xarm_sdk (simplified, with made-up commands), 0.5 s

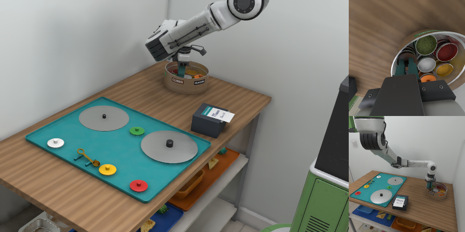R 716 -291 68, 0 0 -100, 63 -78 0, 12. Base. Camera -204 1237 893, 45 -74 -50, -82 -56 10
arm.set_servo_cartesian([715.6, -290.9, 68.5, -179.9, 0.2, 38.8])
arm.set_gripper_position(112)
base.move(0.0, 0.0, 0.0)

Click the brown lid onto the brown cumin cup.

arm.set_servo_cartesian([715.3, -289.9, 49.0, -179.9, 0.0, 38.9])
arm.set_gripper_position(67)
base.move(0.2, -0.2, 0.0)
